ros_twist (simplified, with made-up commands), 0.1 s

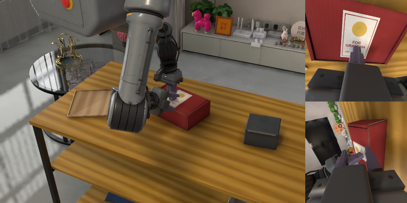R 287 -85 135, 88 -1 -47, -47 0 -88, 45. L 361 -19 93, 2 -12 -99, 0 -99 12, 0. Base. Camera -628 -902 933, 59 60 -54, 69 -72 -4

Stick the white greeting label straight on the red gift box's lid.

right_twist: {linear: {x: 0.000, y: 0.000, z: 0.000}, angular: {x: 0.00, y: 0.00, z: 0.00}}
right_gripper: {position: 0.045}
left_twist: {linear: {x: -0.022, y: 0.000, z: -0.049}, angular: {x: 0.00, y: 0.00, z: 0.00}}
left_gripper: {position: 0.000}
cmd_vel: {linear: {x: 0.000, y: 0.000}, angular: {z: 0.00}}
